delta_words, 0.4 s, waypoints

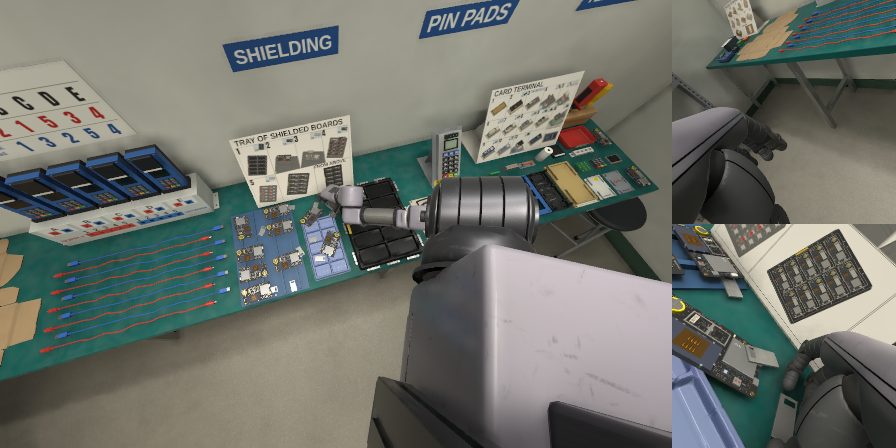R -28 906 489, 0 100 0, -68 0 73, 28, tips 16 17 108, 24 75 109, 5 44 74, -11 40 66, -27 37 60. L -222 706 -375, 0 100 0, 97 0 -24, 96, tips 15 12 123, 26 -105 124, 5 -106 125, -16 -106 122, -40 -102 103. Base. Head -76 66. Camera 900, 0 91 41, 100 0 0

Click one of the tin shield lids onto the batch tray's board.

R right 0 close 8t500506500i500495500m500500500r500500499l500500500 L right 0 B500500500 E500500
